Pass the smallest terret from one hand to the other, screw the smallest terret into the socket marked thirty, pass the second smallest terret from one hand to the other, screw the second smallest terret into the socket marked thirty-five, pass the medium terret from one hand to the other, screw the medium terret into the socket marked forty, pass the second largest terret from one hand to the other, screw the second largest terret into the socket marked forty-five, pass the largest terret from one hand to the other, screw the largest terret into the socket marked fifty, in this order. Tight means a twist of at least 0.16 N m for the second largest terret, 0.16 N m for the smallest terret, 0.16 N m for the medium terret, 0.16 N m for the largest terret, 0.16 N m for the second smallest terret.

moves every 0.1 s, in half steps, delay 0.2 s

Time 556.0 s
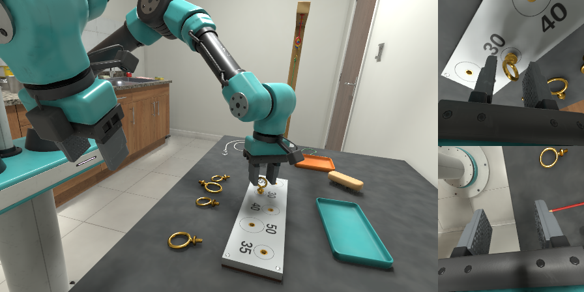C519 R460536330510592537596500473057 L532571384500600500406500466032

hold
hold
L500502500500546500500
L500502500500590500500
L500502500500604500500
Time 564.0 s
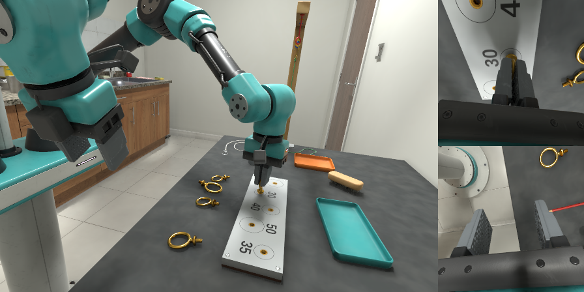C519 R460536330510592537596500473057 L532571384500600500418500557005

L500500500500604500500
L500500500500606500500
L500500500500604500500
L500500500500604500500
L500500500500604500500
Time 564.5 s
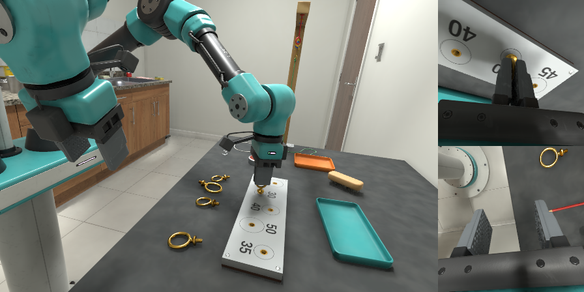C519 R460536330510592537596500473057 L532571384500600500502500600005

L500500500500604500500
L500500500500604500500
L500500500500604500500
L500500500500606500500
L500500500500602500500
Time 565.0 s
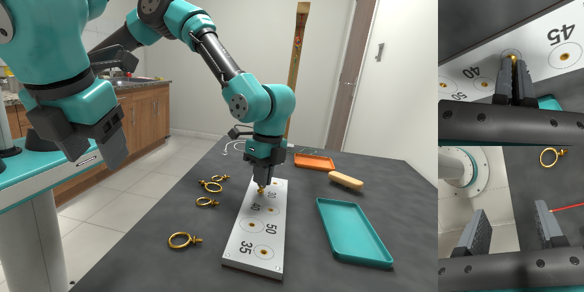C519 R460536330510592537596500473057 L532571384500600500585500553005

L500500500500604500500
L500498500500606500500
L500498500500606500500
L500498500500604500500
L500498500500606500500
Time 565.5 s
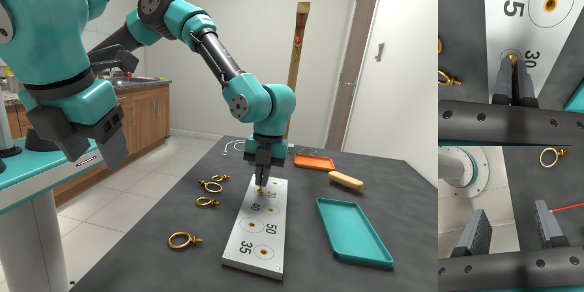C519 R460536330510592537596500473057 L532571384500600500590500457005

L500498500500606500500
L500498500500604500500
L500498500500606500500
L500498500500604500500
L500498500500604500523
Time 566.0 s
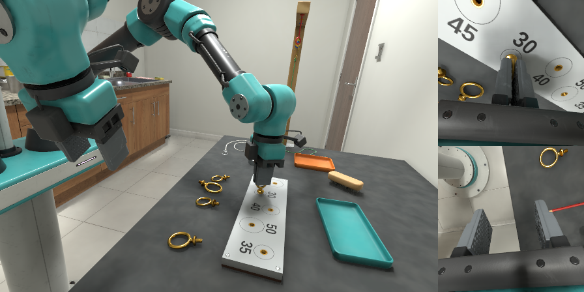C519 R460536330510592537596500473057 L532572384499600500513500401005

L500498500500578500500
L500498500500540500500
L500500500500514500500
hold
hold
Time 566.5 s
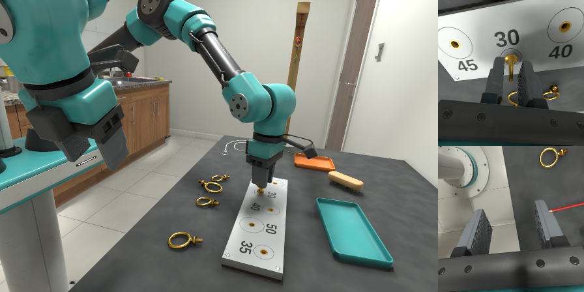C519 R460536330510592537596500473057 L532571384500600500440500420024

L500502500500456500510
L500502500500412500500
L500500500500396500500
L500498500500396500500
L500500500500396500500
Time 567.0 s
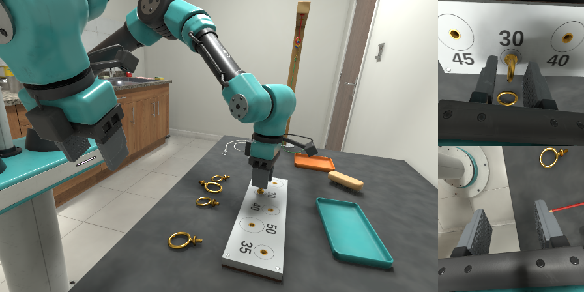C519 R460536330510592537596500473057 L532571384500600500468500405038

L500500500500396500500
L500500500500396500500
L500500500500396500500
L500500500500394500500
L500500500500394500500
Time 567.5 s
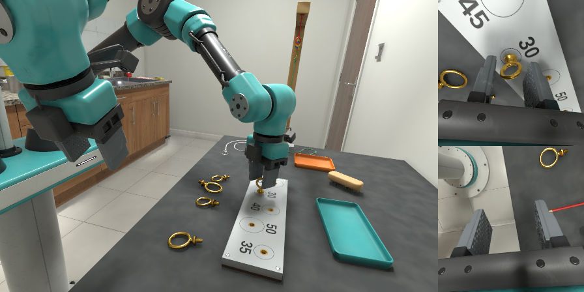C519 R460536330510592537596500473057 L532571384500600500562500421038

L500500500500394500500
L500500500500394500500
L500500500500396500500
L500500500500396500500
L500500500500396500500
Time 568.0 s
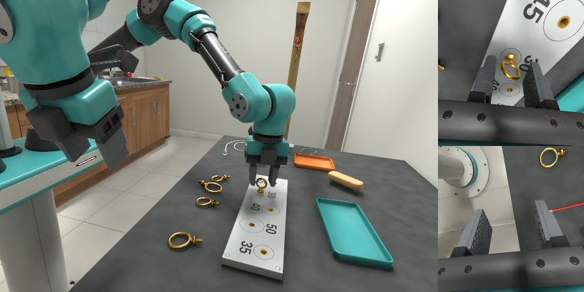C519 R460536330510592537596500473057 L532571384500600500599500510038

L500500500500398500500
L500500500500398500500
L500500500500396500500
L500500500500396500500
L500500500500394500500
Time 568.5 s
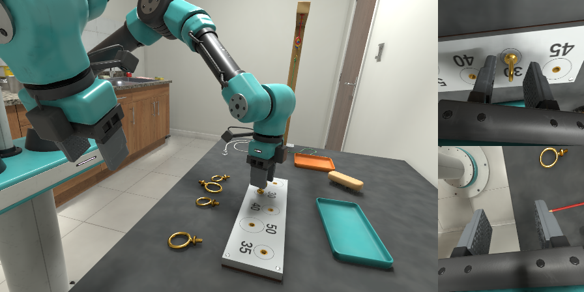C519 R460536330510592537596500473057 L532571384500600500546500589038

L500500500500394500500
L500500500498398499500
L500500500498398499500
L500500500500396500500
L500500500500396500500
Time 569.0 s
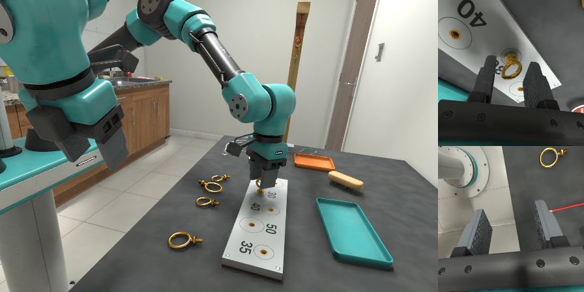C519 R460536330510592537596500473057 L532571384500600500450500587038

L500500500500396500500
L500500500500394500500
L500502500500396500500
L500500500500396500462
L500500500500420500500
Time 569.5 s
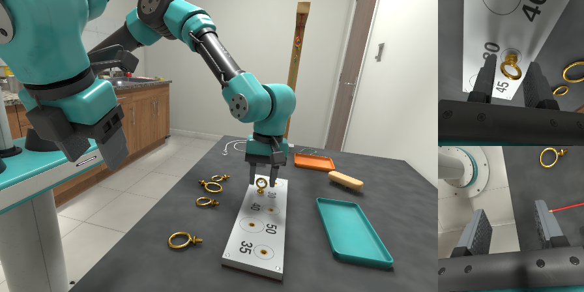C519 R460536330510592537596500473057 L532571384500600500400500505038

L500502500500462500500
L500502500500488500500
hold
hold
L500500500500508500500
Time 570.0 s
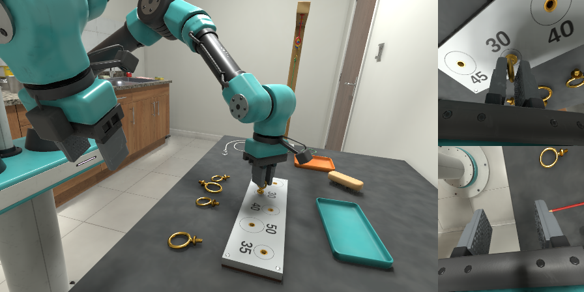C519 R460536330510592537596500473057 L532572384499600500414500449010

L500500500500544500500
L500500500500584500500
L500500500500602500500
L500500500500604500500
L500500500500606500500
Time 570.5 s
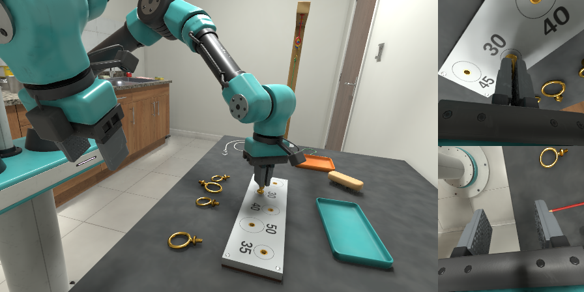C519 R460536330510592537596500473057 L532572384500600500402500480005

L500500500500604500500
L500500500500606500500
L500500500500606500500
L500500500500604500500
L500500500500604500500
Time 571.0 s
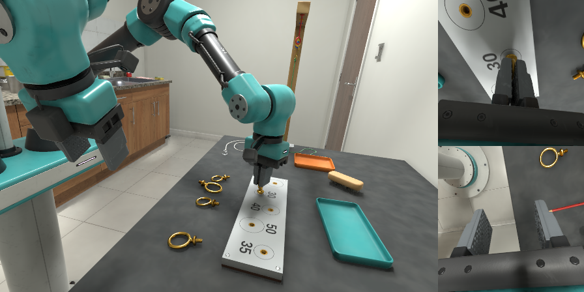C519 R460536330510592537596500473057 L532572384500600500430500572005

L500500500500604500500
L500500500500604500500
L500500500500604500500
L500500500500602500500
L500500500500604500500
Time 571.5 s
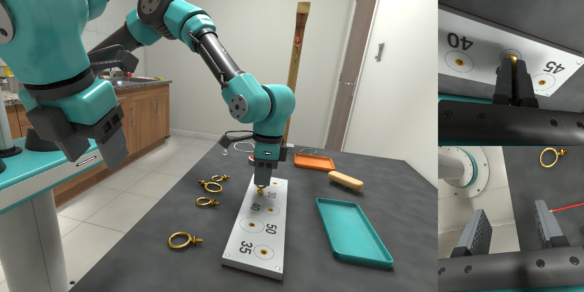C519 R460536330510592537596500473057 L532572384500600500523500597005

L500500500500604500500
L500500500500606500500
L500500500500602500500
L500500500500604500500
L500500500500604500500
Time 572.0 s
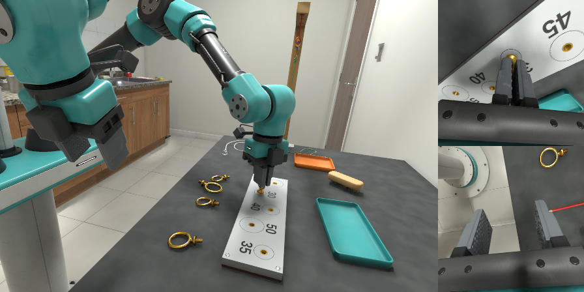C519 R460536330510592537596500473057 L532572384500600499594500534005

L500500500500604500500
L500500500500606500500
L500500500500604500500
L500500500500604500500
L500500500500606500500
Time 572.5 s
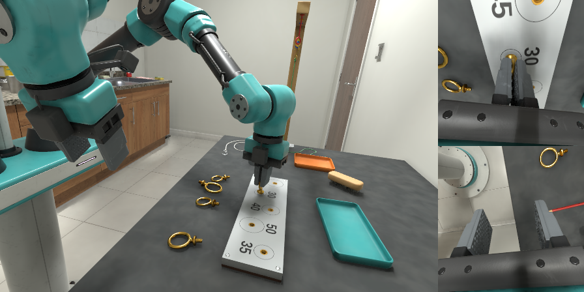C519 R460536330510592537596500473057 L532572384499600500580500440005

L500500500500606500500
L500498500500602500500
L500498500500604500500
L500498500500606500523
L500498500500580500500
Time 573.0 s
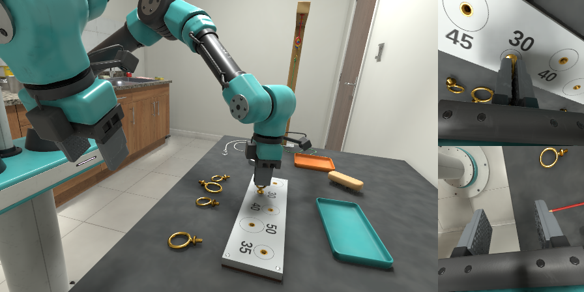C519 R460536330510592537596500473057 L532572384499600500493500400005

L500498500500540500500
L500500500500514500500
hold
hold
L500502500500454500510
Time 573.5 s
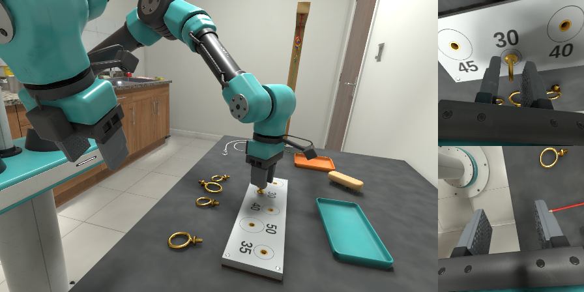C519 R460536330510592537596500473057 L532571384500600500439500421028

L500502500500410500500
L500500500500398500500
L500498500500398500500
L500500500500396500500
L500500500500394500500
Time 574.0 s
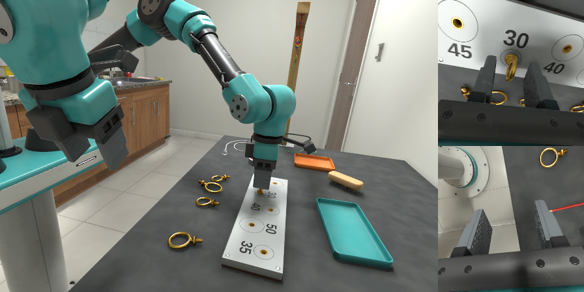C519 R460536330510592537596500473057 L532572384499600500487500401038

L500500500500396500500
L500500500500394500500
L500500500500396500500
L500500500500396500500
L500500500500396500500
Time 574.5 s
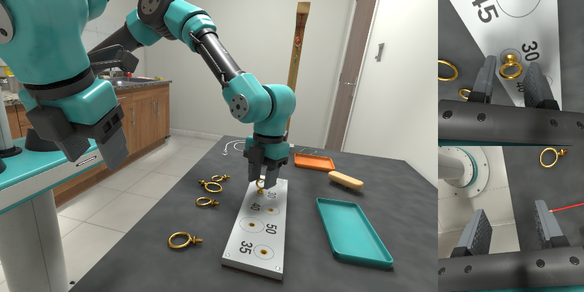C519 R460536330510592537596500473057 L532572384500600499577500436038

L500500500500396500500
L500500500500396500500
L500500500500396500500
L500500500500396500500
L500500500500398500500
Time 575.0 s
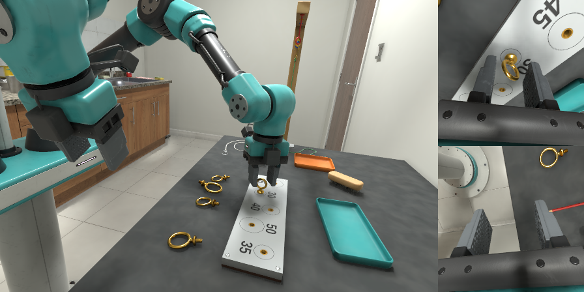C519 R460536330510592537596500473057 L532572384500600499596500529038

L500500500500396500500
L500500500499396502500
L500500500499396502500
L500500500500396500500
L500500500501396498500
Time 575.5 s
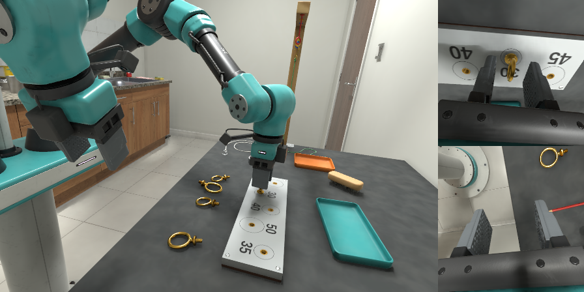C519 R460536330510592537596500473057 L532572384500600500527500596038

L500500500500396500500
L500500500500394500500
L500500500500396500500
L500500500500396500500
L500500500500396500500
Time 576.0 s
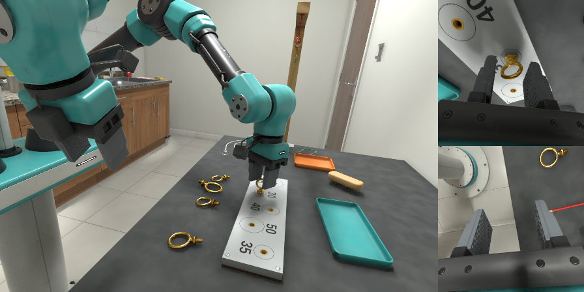C519 R460536330510592537596500473057 L532572384500600500434500575038

L500500500500398500500
L500500500500396500500
L500500500500394500462
L500502500501420498500
L500502500501460498500
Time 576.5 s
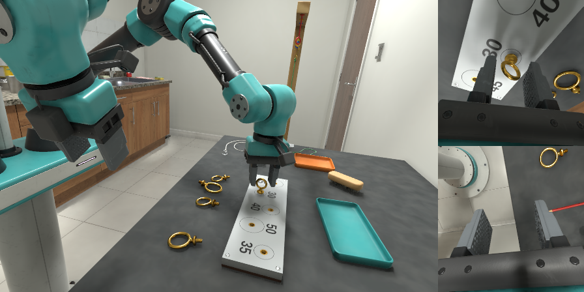C519 R460536330510592537596500473057 L532572384499600500401499486038

L500502500500488500500
hold
L500500500500500500500
hold
hold
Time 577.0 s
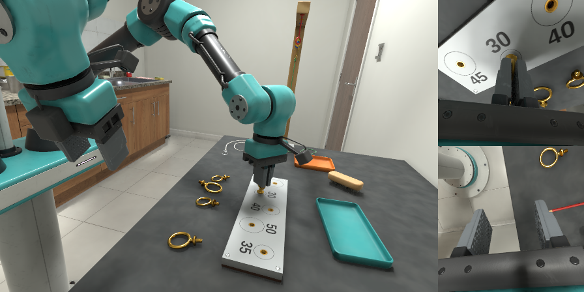C519 R460536330510592537596500473057 L532572384500600500414500450005

L500500500500528500500
L500500500500570500500
L500500500500598500500
L500500500500604500500
L500500500500604500500
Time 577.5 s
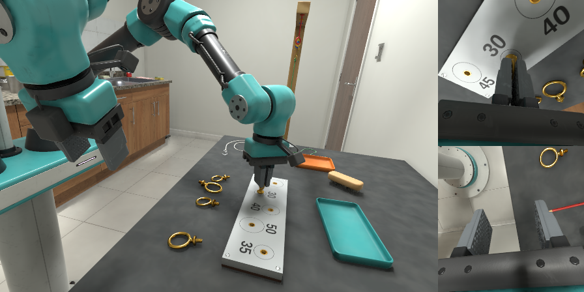C519 R460536330510592537596500473057 L532572384500600500402500482005

L500500500500604500500
L500500500500604500500
L500500500500604500500
L500500500500604500500
L500500500500606500500
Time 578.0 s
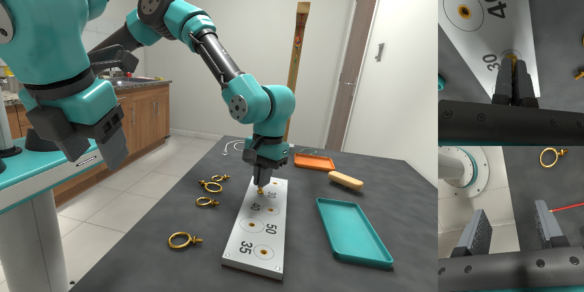C519 R460536330510592537596500473057 L532572384500600500431500572005

L500500500500604500500
L500500500500604500500
L500500500500606500500
L500500500500604500500
L500500500500606500500
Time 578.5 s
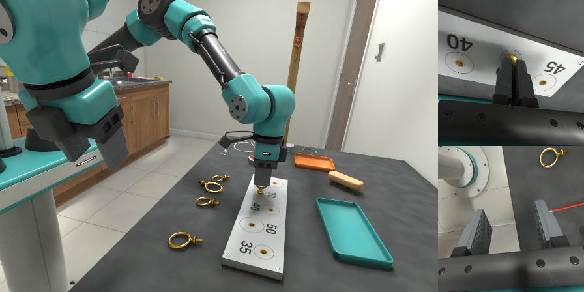C519 R460536330510592537596500473057 L532572384500600500524500597005

L500500500500604500500
L500500500500604500500
L500500500500604500500
L500500500500604500500
L500498500500604500500
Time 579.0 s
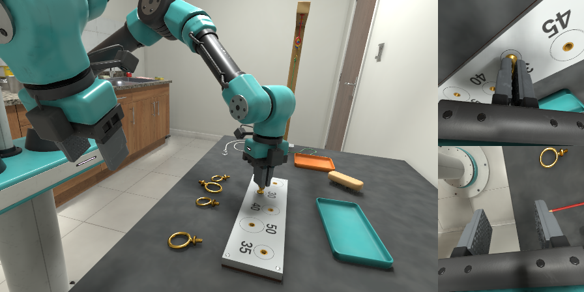C519 R460536330510592537596500473057 L532572384500600499595501532005

L500498500500604500500
L500498500500604500500
L500498500500604500500
L500498500500606500500
L500498500500606500500
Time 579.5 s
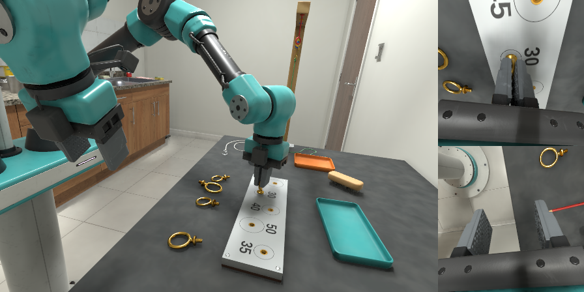C519 R460536330510592537596500473057 L532572384499600500579500439005

L500498500500606500500
L500498500500602500500
L500498500500604500500
L500498500500604500500
L500498500500594500523
